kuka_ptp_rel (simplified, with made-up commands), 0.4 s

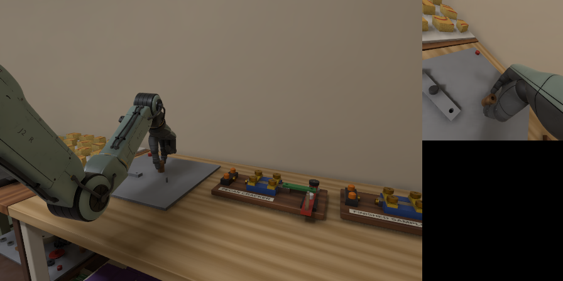R joints -10 29 96 3 -88 -4, 716 141 49, 0 0 -100, 97 25 0, 21, tips 20 28 149, 20 84 150, 8 53 90, -13 48 80. Torso joints 577. Base. Camera -17 -432 362, 87 43 -24, 44 -90 0

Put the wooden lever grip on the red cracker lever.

GRIP(13.5)
SET_thumb({thumb_x 0.3, thumb_y 5.0, thumb_z 0.0})
SET_index({index_x 0.6, index_y -4.6, index_z 0.1})
